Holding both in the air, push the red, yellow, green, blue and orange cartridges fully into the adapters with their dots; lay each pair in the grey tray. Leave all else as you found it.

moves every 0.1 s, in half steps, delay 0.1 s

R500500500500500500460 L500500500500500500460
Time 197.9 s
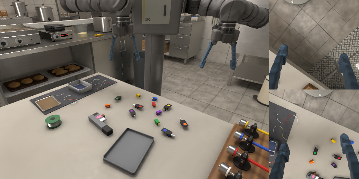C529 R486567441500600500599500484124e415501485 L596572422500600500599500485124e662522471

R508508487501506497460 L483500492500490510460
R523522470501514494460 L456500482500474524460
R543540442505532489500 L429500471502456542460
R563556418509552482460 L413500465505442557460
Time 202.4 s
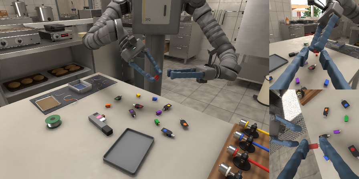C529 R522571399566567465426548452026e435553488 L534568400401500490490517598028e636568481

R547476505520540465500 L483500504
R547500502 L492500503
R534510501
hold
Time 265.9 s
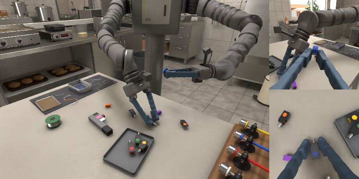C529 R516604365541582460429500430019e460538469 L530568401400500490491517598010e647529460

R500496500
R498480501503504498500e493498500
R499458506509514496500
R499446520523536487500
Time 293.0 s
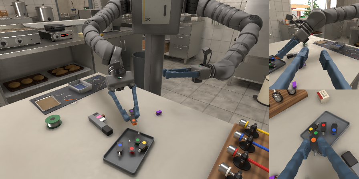C529 R495592353527566430405504468018e441534474 L530568401400500490490517598028e647529460

R488556479
R497540495
hold
hold
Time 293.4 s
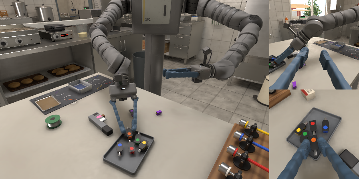C529 R493601348514566426402501482018e451537471 L530568401400500490490517598028e647529460

R500502500501500502500
hold
R500500500
hold
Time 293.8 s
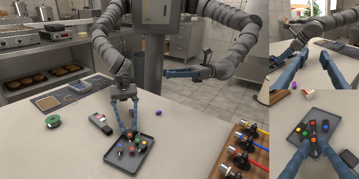C529 R493601348514567427402500482018e452538471 L530568401400500490490517598028e647529460

R500500500500500500510
R500500500500500500506
hold
hold
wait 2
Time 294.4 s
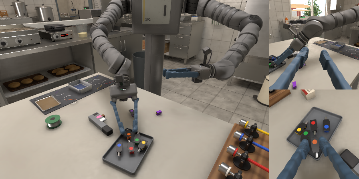C529 R493601348514567427402500482024e452538471 L530568401400500490490517598028e647529460

R498486501 L504498499500500500540
R496458505 L516494502500500500540
R483428521 L528488503500500500540
R457408554 L542482505500500500540
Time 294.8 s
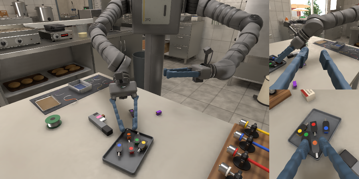C529 R492597349514567427402500482024e450537471 L532568401401500490490517598028e647529460

R432404585500500500540 L549478505500500500540
R416406608502500499540 L554476504500500500540
R412416616502498499540 L549476505500502500540
R414426612502498499540e374450588 L545480506500502500539e526478516
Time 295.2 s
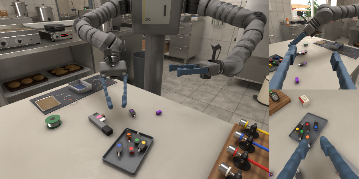C529 R481581363513566426402500482040e429530479 L540564402401500490490517598098e653526463

R423438601502498499540 L537484504e521480513
R438452583502500499540 L531486503e517486510
R456466559502500499540 L523490501e513492508
R475484534503500501540 Le506496505
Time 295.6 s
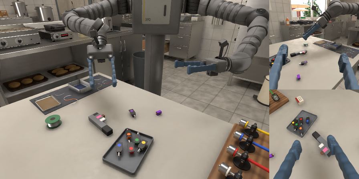C529 R468570380514566426402500482067e410522493 L547561402400500490491517598124e657522466

R490494514503498501540
R498500504502500499522
R498500501500500500500
hold
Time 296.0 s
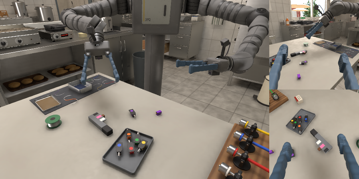C529 R466569382514566427402501482122e406520497 L548561402400500491491517598124e658522467

hold
hold
hold
hold
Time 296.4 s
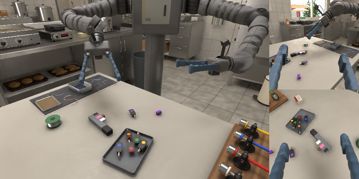C529 R466569383514566427402500482124e406520497 L548561402400500491491517598124e658522467

hold
hold
hold
hold
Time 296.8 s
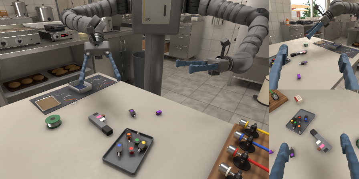C529 R466569383514566427402500482124e406520497 L548561402400500491491517598124e658522467

done
